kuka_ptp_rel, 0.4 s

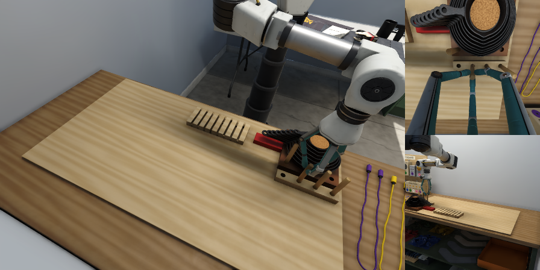R joints 70 33 -80 81 73 -86 23, 655 -197 111, 0 0 -100, 91 41 0, 10, tips 0 -12 199, 9 6 199, -10 6 199. Torso joints 485. Base. Camera 916 -596 596, -66 18 -73, 20 98 6

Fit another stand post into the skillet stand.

PTP_REL {A1 3.73, A2 2.63, A3 1.82, A4 7.16, A5 3.09, A6 -5.39, A7 3.90}
GRIP(0.0)
SET_thumb({thumb_x 0.0, thumb_y 1.2, thumb_z 0.6})
SET_torso({t1 1.3})
